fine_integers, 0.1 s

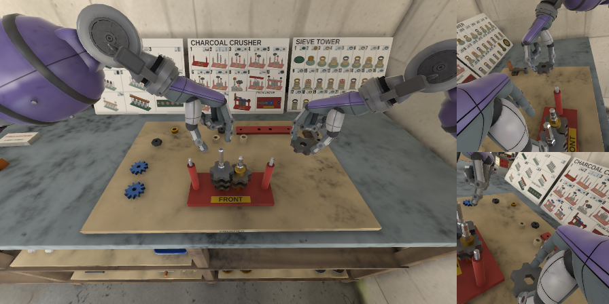R 481 -186 145, -21 27 -94, 81 59 -1, 24, tips 15 20 124, 16 73 125, 7 44 63, -10 43 56. L 446 26 180, -29 -19 -94, -53 85 0, 26, tips 15 -18 124, 15 -75 125, 7 -43 72, -10 -40 64. Base. Head 0 45. Camera 186 -1 407, 71 0 -71, 0 -100 0
48065,-18563,14543,-12747,-25148,-2110,2401,1527,1983,12410,1572,7341,12496,671,4428,6297,-997,4261,5569,44575,2568,17992,7700,-26934,1422,2580,1469,-1841,12445,1501,-7504,12541,651,-4339,7226,-989,-4028,6379,0,0,0,-9,7865

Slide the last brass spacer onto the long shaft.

46927,-14783,15747,-11473,-25645,-1997,908,1720,3184,12210,1674,6242,12299,672,4508,6303,-997,4340,5575,48297,5436,17992,8526,-26709,1568,1997,1469,-2141,12445,1501,-7204,12541,651,-4338,7426,-989,-4028,6579,2,-6,0,-11,7863
